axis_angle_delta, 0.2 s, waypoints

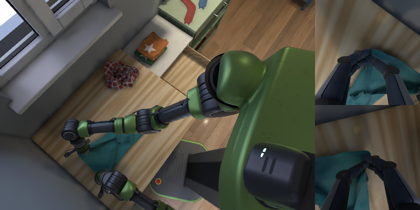R 622 16 831, 30 15 -94, 78 -60 15, 0, tips 0 -3 145, 12 0 145, -12 5 148. L 439 126 832, 3 8 -100, 100 -5 3, 0, tips 0 6 146, 12 -5 148, -12 -6 147. Base. Camera 235 4 1918, 3 -28 -96, -98 -20 3

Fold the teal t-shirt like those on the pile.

right position: 0.5 0.4 0.2; rotation: 0.55 -0.83 0.00 2.4; gripper: 0.0; thumb: 0.0 2.5 -1.5; index: 0.0 -1.7 -1.0; middle: 0.0 -2.4 -1.3
left position: -0.2 0.4 0.2; rotation: 0.86 -0.27 0.43 0.7; gripper: 0.0; thumb: 0.0 -2.7 -1.8; index: 0.0 2.3 -1.4; middle: 0.0 2.3 -1.2
base: 0.0 0.0 0.0
